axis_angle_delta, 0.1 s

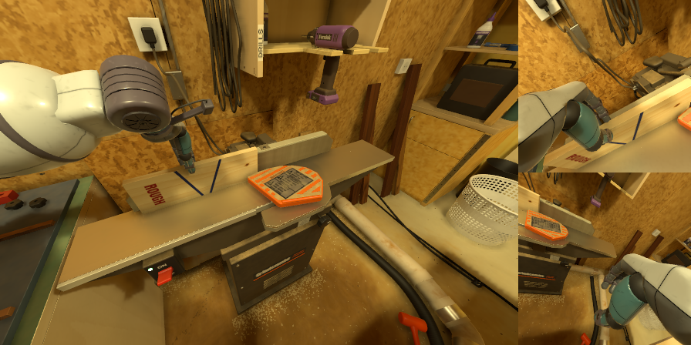R 367 -502 1035, 0 -1 -100, 100 0 0, 50, tips 21 23 154, 30 93 155, 6 94 154. L 654 202 959, 4 -7 -100, -90 -44 -1, 13, tips 23 -39 153, 31 -72 154, 5 -72 154. Base. Head 0 40. Camera 257 0 1259, 77 0 -64, 0 -100 0

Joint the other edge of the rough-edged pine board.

right position: 0.0 0.0 -0.1; rotation: -0.57 0.82 -0.06 0.1; thumb: 0.0 0.0 0.0; middle: 0.0 0.0 0.0
left position: -2.2 2.5 -0.2; rotation: 0.29 0.95 -0.12 0.3; gripper: 0.0; thumb: 0.1 -3.3 -1.3; index: -0.2 2.3 -1.0; middle: 0.1 1.0 -0.4
base: 0.0 0.0 0.0
head: -0.1 0.0
